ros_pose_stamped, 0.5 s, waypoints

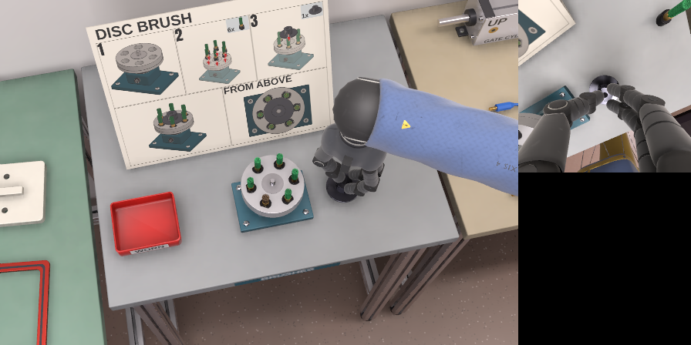R 626 -300 934, -1 0 -100, -54 -84 0, 4, tips 0 -12 176, 15 13 179, -15 14 179. Base. Camera 161 -58 2098, 40 -7 -92, -18 -98 -1
pose: {position: {x: 0.6264, y: -0.3003, z: 0.9335}, orientation: {x: 0.960, y: -0.279, z: -0.005, w: 0.001}}
gripper: {position: 0.0036}
thumb: {thumb_x: 0.0000, thumb_y: -0.0123, thumb_z: 0.1764}
index: {index_x: 0.0152, index_y: 0.0132, index_z: 0.1789}
middle: {middle_x: -0.0152, middle_y: 0.0144, middle_z: 0.1788}
base: {forward: 0.0000, left: 0.0000, turn_left: 0.000}

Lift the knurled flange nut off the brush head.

pose: {position: {x: 0.6266, y: -0.3004, z: 0.9251}, orientation: {x: 0.960, y: -0.281, z: -0.004, w: 0.001}}
gripper: {position: 0.0000}
thumb: {thumb_x: 0.0000, thumb_y: -0.0093, thumb_z: 0.1734}
index: {index_x: 0.0152, index_y: 0.0093, index_z: 0.1759}
middle: {middle_x: -0.0152, middle_y: 0.0104, middle_z: 0.1758}
